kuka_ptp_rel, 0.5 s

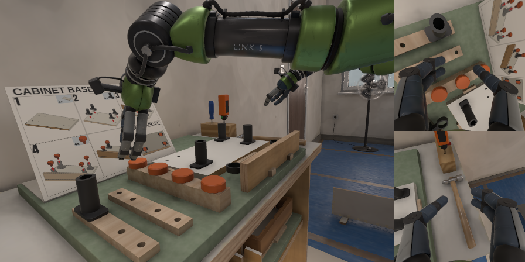R joints 29 -7 107 49 -76 54, 541 -357 1007, 68 -20 -71, -22 -97 6, 43, tips 0 -31 145, 12 30 146, -12 30 146. L joints 23 0 99 38 -54 116, 571 364 973, 34 11 -93, 86 -44 26, 52, tips 0 35 145, 12 -34 147, -12 -34 147. Torso joints 782. Base. Camera 168 610 1077, 63 -75 -18, -77 -64 -6

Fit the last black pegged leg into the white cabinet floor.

R: PTP_REL {A1 0.21, A2 -0.17, A3 0.23, A4 0.14, A5 -0.15, A6 -0.14}
R: GRIP(44.0)
L: PTP_REL {A1 3.50, A2 12.83, A3 -14.06, A4 -11.97, A5 -8.79, A6 21.05}
L: GRIP(52.1)
